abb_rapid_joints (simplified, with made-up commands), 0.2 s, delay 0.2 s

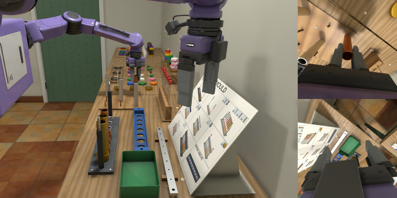R joints 135 31 32 63 104 104 -153, 601 -349 329, 0 0 -100, -77 -64 0, 94. L joints 110 54 46 62 -41 -86 -50, 574 499 122, 0 0 -100, 96 27 0, 26. Torso joints 761. Base. Camera 408 -809 498, 17 92 -35, 98 -18 2
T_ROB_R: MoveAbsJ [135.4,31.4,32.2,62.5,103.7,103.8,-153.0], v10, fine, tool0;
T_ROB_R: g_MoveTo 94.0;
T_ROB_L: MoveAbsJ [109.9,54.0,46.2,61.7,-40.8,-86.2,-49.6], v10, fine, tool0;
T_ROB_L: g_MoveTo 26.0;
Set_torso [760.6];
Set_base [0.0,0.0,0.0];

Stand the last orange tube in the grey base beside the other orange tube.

T_ROB_R: MoveAbsJ [135.5,31.5,32.2,62.7,103.7,103.7,-152.9], v10, fine, tool0;
T_ROB_L: MoveAbsJ [112.0,54.3,45.9,62.4,-40.2,-88.3,-48.5], v50, fine, tool0;
T_ROB_L: g_MoveTo 15.0;
